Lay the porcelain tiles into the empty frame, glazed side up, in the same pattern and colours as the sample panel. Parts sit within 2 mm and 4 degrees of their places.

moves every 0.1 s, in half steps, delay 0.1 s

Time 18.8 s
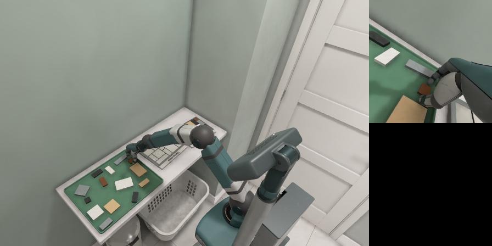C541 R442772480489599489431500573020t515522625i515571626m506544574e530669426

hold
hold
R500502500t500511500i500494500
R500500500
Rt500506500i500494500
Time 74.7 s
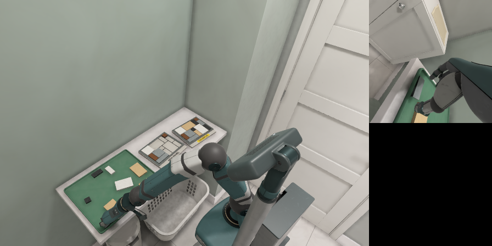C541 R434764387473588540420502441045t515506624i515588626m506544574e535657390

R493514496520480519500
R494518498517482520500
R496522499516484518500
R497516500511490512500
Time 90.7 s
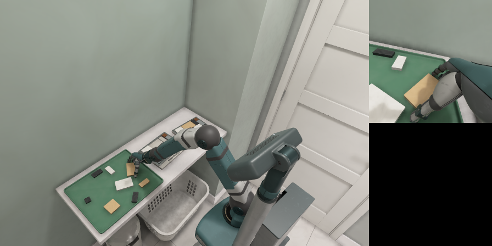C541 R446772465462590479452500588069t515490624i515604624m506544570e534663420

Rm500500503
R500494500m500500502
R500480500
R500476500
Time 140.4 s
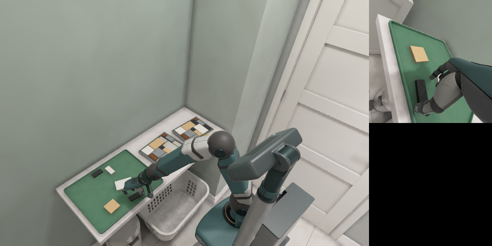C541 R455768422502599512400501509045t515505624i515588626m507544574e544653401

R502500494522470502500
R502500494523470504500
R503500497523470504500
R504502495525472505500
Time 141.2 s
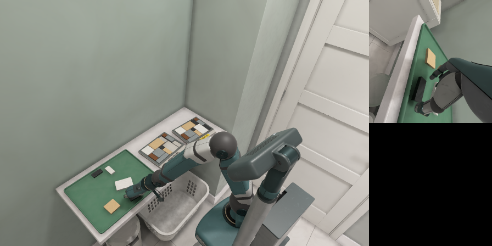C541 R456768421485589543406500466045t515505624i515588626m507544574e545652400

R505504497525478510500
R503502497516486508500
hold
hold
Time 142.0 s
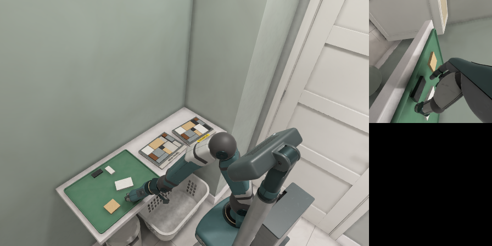C541 R456769421469578555412500452045t515505624i515588626m507544574e544652399

R500520500
R500512500
hold
hold
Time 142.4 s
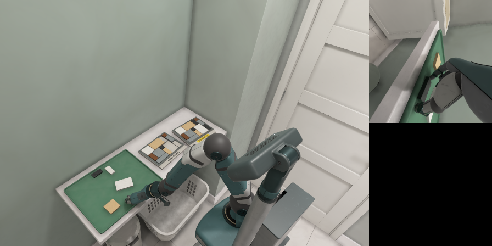C541 R456772421466575557414500449045t515505624i515588626m507544574e540654400

hold
Rt500506500i500497499
Rt500512500i500491499
Ri500490500
Rt501502500i500498500
Rt501503500i500497500m500500498
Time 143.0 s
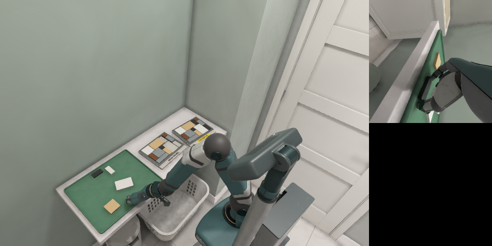C541 R456772421466575557414500449035t514513624i515582625m507544574e540654400

Rm500500497
Ri501495500
Rt501505500m500500497
Rm500500497
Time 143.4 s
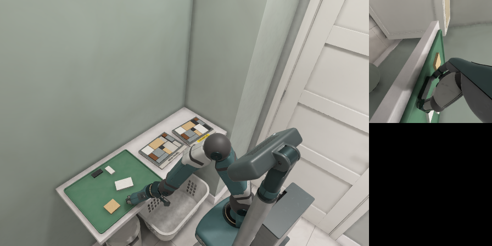C541 R456772421466575557414500449035t514513624i515582625m507544571e540654400

Rm500500497
R500500500498502499500
R497498503488508493500
R496498505479518488500
R493498505472524487500
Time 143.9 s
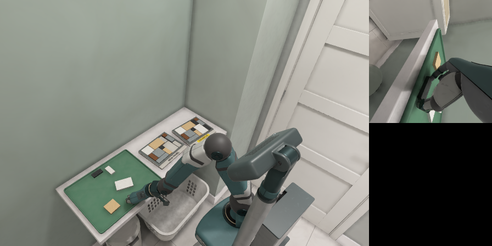C541 R456772421471579554412500453035t515513625i515582625m507544568e541654400

R493498505472526487500
R495498506473526488500
R494498508474526491500
R495500509474528494500
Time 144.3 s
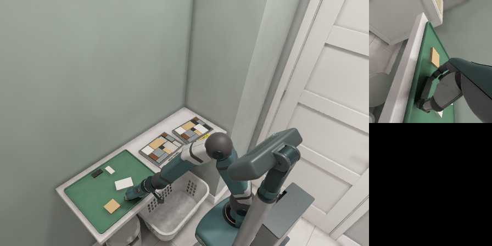C541 R455772421487590541405500470035t514513625i515582625m507544568e542654400

R495500509475530495500
R496500507475530495500
R495500509476530498500
R495502509477530499500
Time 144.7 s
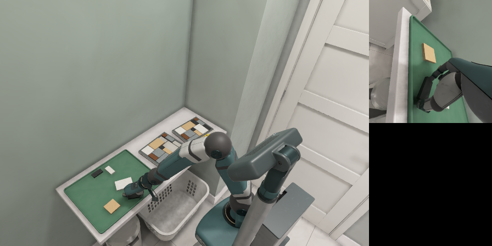C541 R454772422498597525400500491035t514513625i515582625m507544568e541654402

R495502509477530499500
R498502509477532502500
R498502509479532503500
R498502509479532503500
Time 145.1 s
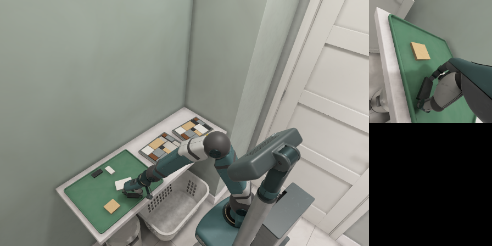C541 R454772423501599511401500511035t514513625i516582625m507544568e540655403

R498502509481528505500
R499498504496508502500
R500496500513484497500
R500494497519472495500
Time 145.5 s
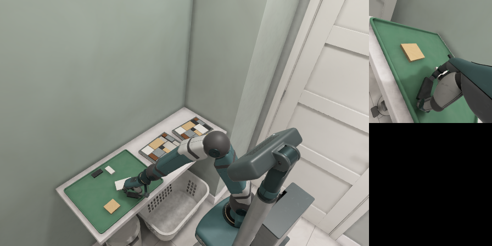C541 R453772424500600501403500525035t515513625i516582625m507544568e540655403

R500492497521470497500
R501492496523470498500
R504490498521472499500
R511476515514486499500
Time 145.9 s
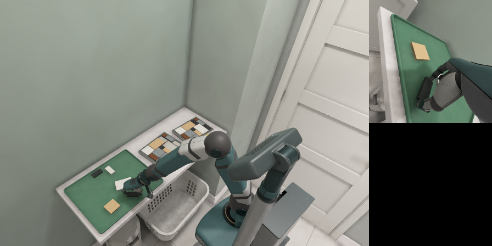C541 R454770424501599517400500503035t515513625i516582625m507544568e541654403

R522462539507502501500
R537460565502514501500
R549470582502520501500
R552478590500524500500
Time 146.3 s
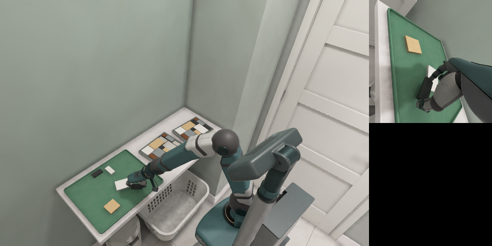C541 R459763433501598522400499506035t515513625i516582625m507544568e547651403

R554484594500526500500
R556488599502526501500
R557490600502526501500
R556492599502526501500
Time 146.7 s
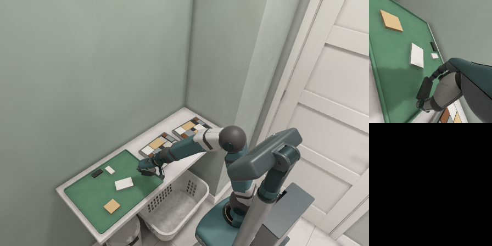C541 R470760452503598521403498524035t515513625i516582625m507544568e554649406

R557494600502526501500
R557496600502526501500
R557498600502526501500
R557500600502526501500
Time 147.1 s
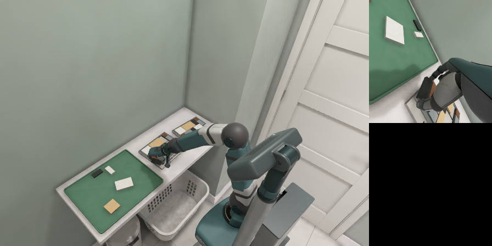C541 R481759472506598520409497541035t515513625i516582625m507544568e557649410

R559502598502524501500
R559504598502524501500
R559506598502524501500
R559508598502522501500
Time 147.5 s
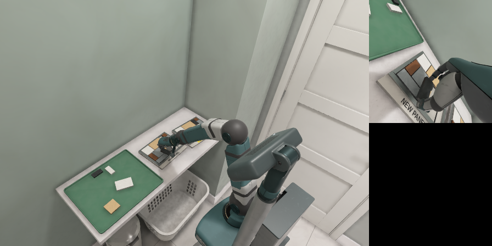C541 R493760491509598519418496557035t515513625i516582625m507544568e558651416

R559512598503522500500
R554516589502518501500
R547520575502516501500
R533520554502512501500
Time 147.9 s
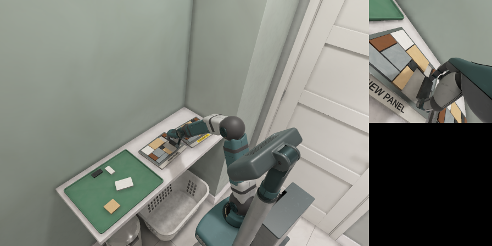C541 R504762510511598519427495568035t515513625i516582625m507544568e558654425

R520520532
R511514515501502498500
hold
hold
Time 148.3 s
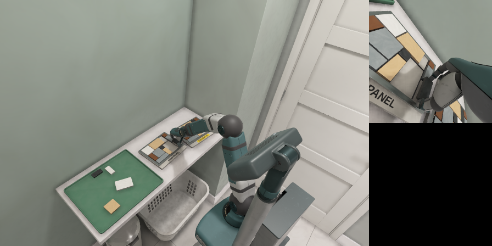C541 R507766516512598518430495571035t515513625i516582625m507544568e557657431

hold
R500504500
R501510498
hold
hold
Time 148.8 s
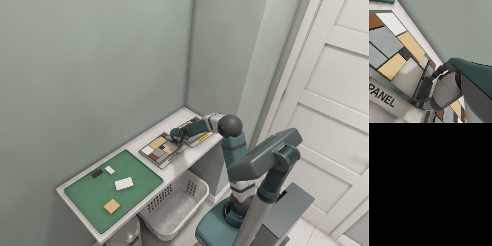C541 R508767516512598519430495571035t515513625i516582625m507544568e557657431

R500500500
hold
Rt500503500i500496500
Rt500501500i500499500
Rt500499500i500501500
Rt500497500i500503500
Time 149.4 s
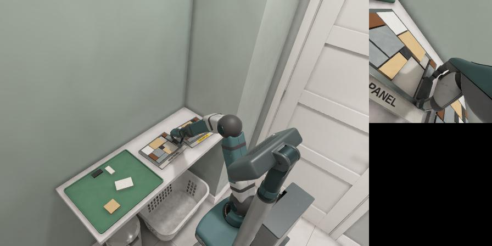C541 R508767516512598519430495571035t515513625i515582626m507544568e557657431

Rt500497500i500503500
hold
R500498500t500498500m500500503
R500488500m500500504
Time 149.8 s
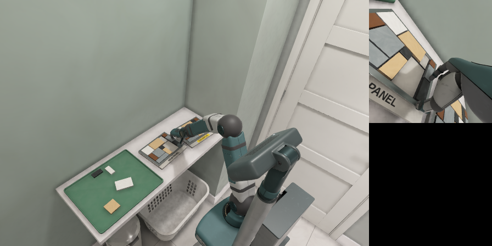C541 R508767516512598519430495571040t515510625i515585625m507544568e557657431

R500476500m500500505
R500480500
Rm500500503
hold
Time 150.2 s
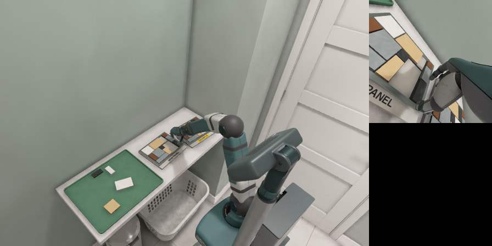C541 R508764516512598519430495571041t515509625i515585625m507543573e558656430

hold
R488488490499498502500t500493500i500507500
R471476479497496500500t501483500i500515500
R444474461496492502500t501482499i500516499
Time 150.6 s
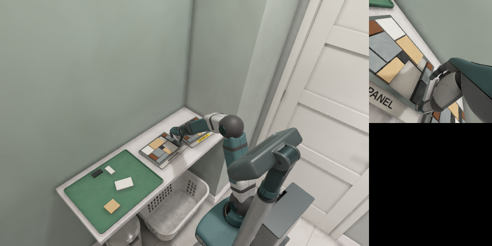C541 R506762514511598518429495570045t515506625i515589626m507543574e558656429

R424478447493488502500t500486498i500512498
R411484439493486502500i500507498
R406488435493484502500t500497499i500504499
R404492433493484502500
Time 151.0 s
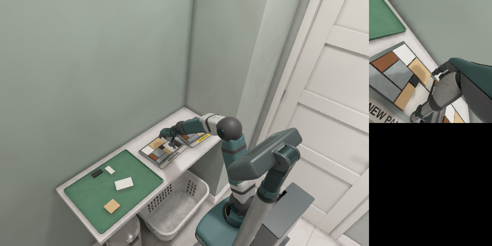C541 R490758504509599515423497564070t515489623i515605624m507543574e555655425

R402494434493486502500
R404496433493486502500
R403498432492486501500
R403498432492486501500
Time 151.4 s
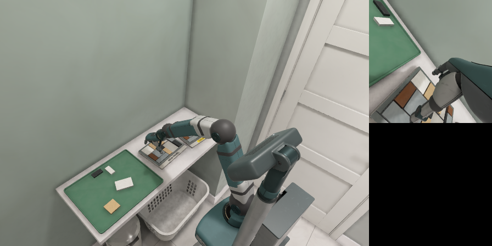C541 R471757490506599511417499555071t515488623i515606624m507543574e549656422

R403500432493488502500
R403502432493488502500
R404504433493488502500
R403506432494488501500
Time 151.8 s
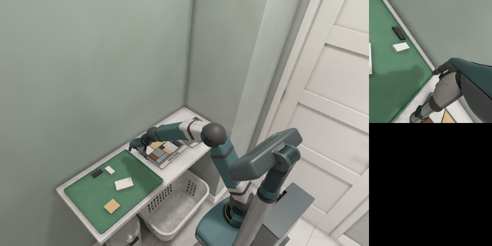C541 R451757477505600506412502547071t515488623i515606624m507543574e540659420

R406508432494488501500
R406510432493490499500
R406512435493492499500
R408518436494492501500
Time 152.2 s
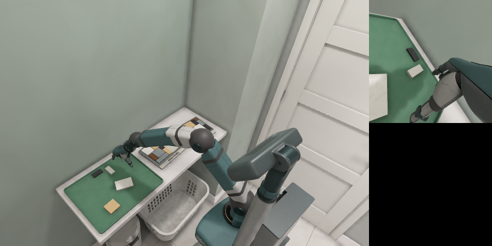C541 R431759463506600501408505540071t515488623i515606624m507543574e529666419

R413524438494492501500
R433528452496494502500
R456530469
R478520482
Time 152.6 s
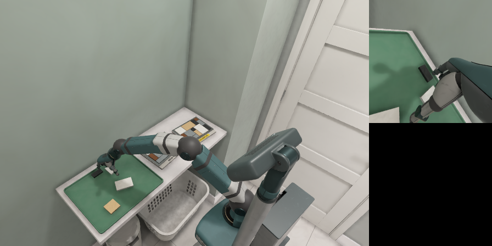C541 R415764452506600498407506535071t515488623i515606624m507543574e518676417

R494506492499500502500
R500500497
hold
R500502500
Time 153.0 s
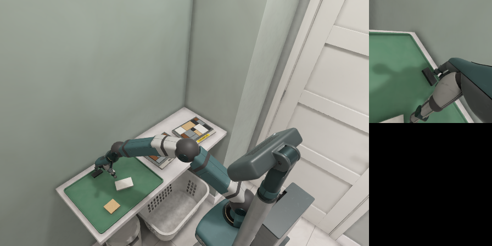C541 R413766450506600498407506535071t515488623i515606624m507543574e515678416

R500510500500500497500
R502518501
R499518502500500497500
R500514500500500497500
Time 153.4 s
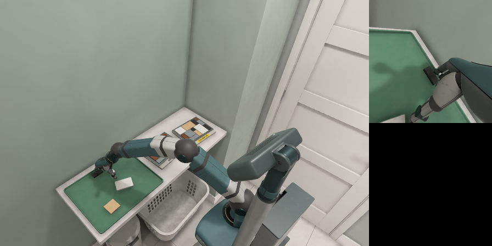C541 R413769450507600497407507535071t515488623i515606624m507543574e515679417

R507508495
R512504489
R514504486
R513502487500498497500
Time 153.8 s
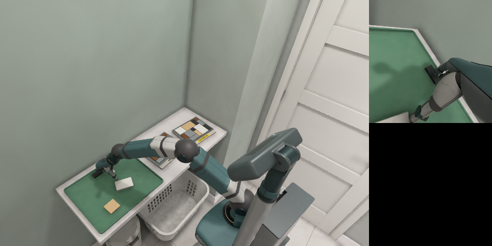C541 R415770449507600497407508535072t515488623i515607623m507543574e515679416

R509492492i501497501
R504482495
R501478498
R500478500i500501500
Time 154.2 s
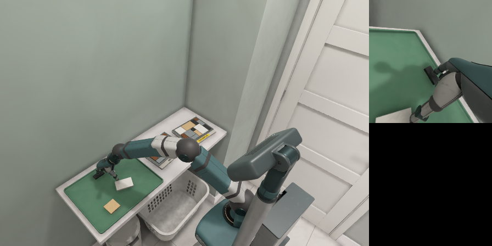C541 R416767448508600497406509534071t515488623i516604624m507543574e516677416

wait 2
R500500500
hold
R499498502t500510501i500495501
R488490505500500503500t500516501i500489501
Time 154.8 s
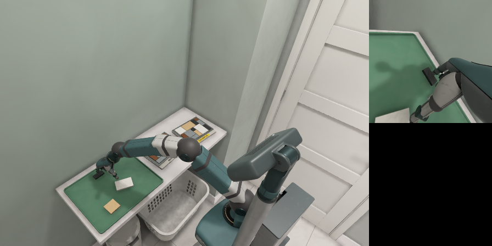C541 R416765448509600497406509534071t515488623i516606624m507543574e517676415

R474484509501502506500t500515501i500488501
R453490518502502510500t499513500i499486500
R438504524504500511500t499513500i499487500
R445520522502500510500t500514500i500487500
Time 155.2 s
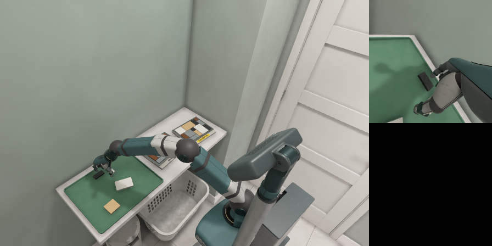C541 R411763450505600498406505535048t515504624i515592625m507543574e515679416

R466528513502500507500t500507500i500487500
R486520507t500504500i500495500
Rt500502500i500495500
hold
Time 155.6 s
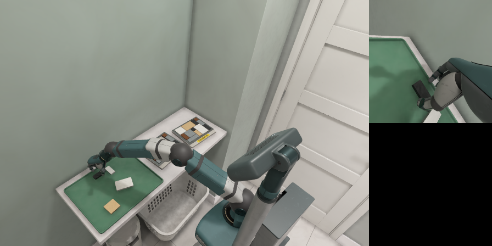C541 R402767453500600499406501535029t515516624i515577625m507543574e509687418

Rt500503500
Ri500496500m500500499
R500504500t500501500i500499500m499500500
R500512500t500504499i500495499m500500498
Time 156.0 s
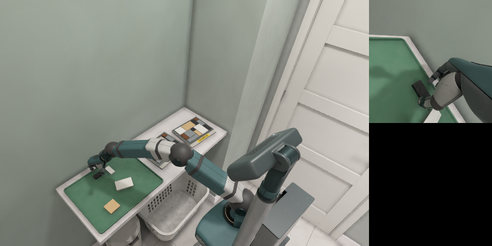C541 R402768453500600500406500535025t515519624i515574625m507543574e510687418

R501518498499502502500t500501500i500501500m500500501
R500520500
R500514500500500500500m500500501
R500508500t500499500
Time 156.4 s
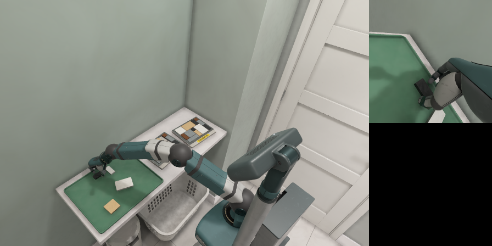C541 R402771453499600499407500536024t515520624i515574625m507543574e509688418

hold
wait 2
Rt500511500i500490500
Rt500512500i500489500
Rt500508500i500491500
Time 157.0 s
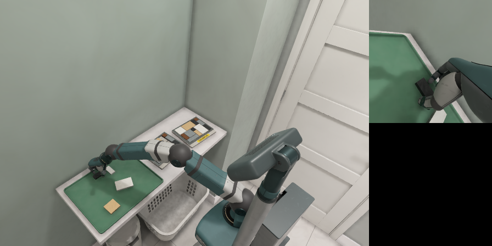C541 R402772453500600499406500535022t515521624i515573625m506543574e509689418

Ri501497499m500500499
Rt501503499i501497499m500500497
Rt501506499i501494499
Rm500500497
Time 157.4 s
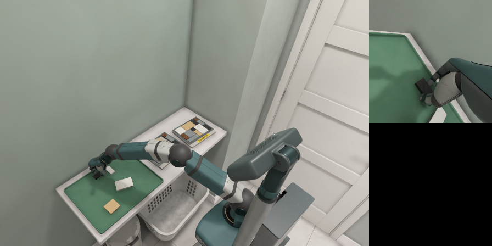C541 R402772453500600499406500535014t515526625i516567625m507543573e509689418

Ri500494499m500500497
R502500501496506502500
R500500503488518505500m500500497
R502502504482528509500
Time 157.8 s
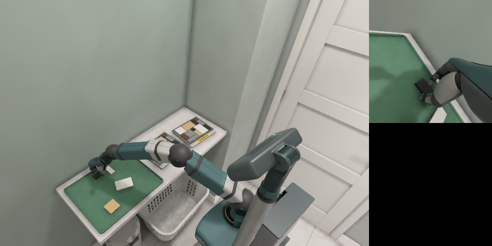C541 R402772453499600498407500537013t515527625i515567626m507544570e509689418

R503502505481530510500
R505502504480530512500
R505502504481530513500
R505502504480530515500
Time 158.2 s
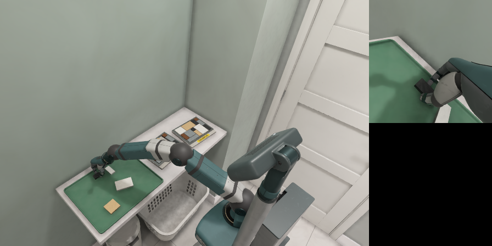C541 R402772453491599486417500555013t515527625i515566626m507544568e510687419

R505502504482530516500
R503504503482528519500
R504504501482528519500
R504504501484522516500
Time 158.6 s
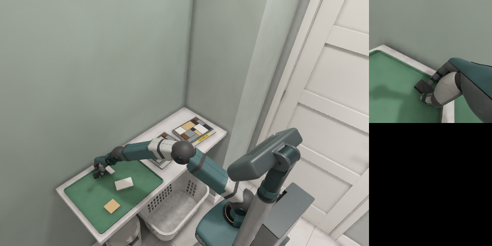C541 R403772454475594476430500572013t514527625i515566626m507544568e512684419

hold
hold
R500502500500500500500
hold
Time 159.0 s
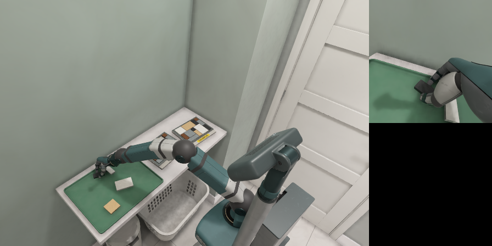C541 R403772454466590473438500579013t515527625i515566626m507544568e513683419

hold
Rt500503499i500497499
R499498502500498497500t500501500i500499500
R497488500502496494500t500498500i500502500
R497476500505492494500t500496500i500504500
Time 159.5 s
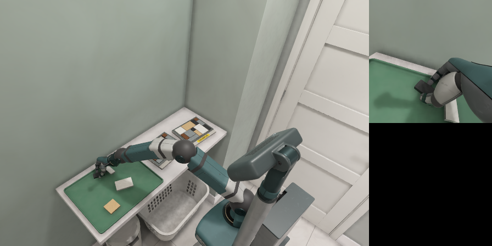C541 R403772454468591473438501578014t515527625i515567626m507544568e513683419

R498478499510484488500t500491500i500509500m500500501
R497488497516476484500t500480500i500520500m500499503
R496496499517472483500i500517500m500500505
R496496499518472484500m500500505
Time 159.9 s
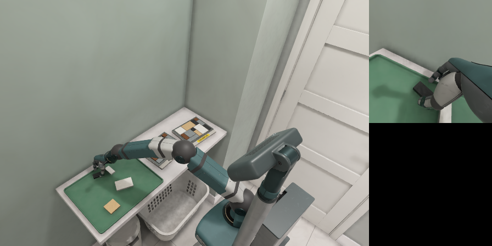C541 R403768454479595477428501569033t515514625i515581626m507543569e512683419

R497498497517472486500t500496499
R498500496519472487500
R497498497519470490500
R497496497519470490500m500500501
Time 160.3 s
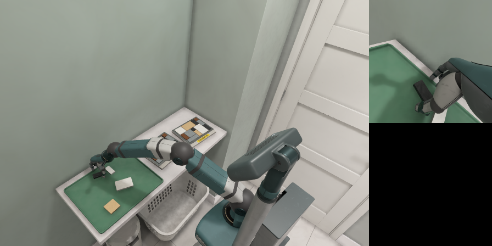C541 R403768454493599487415501553044t515507624i515588626m507543573e511686419

R498498496519470490500
R498500496519470493500
R498500496519472493500
R498498496519472495500
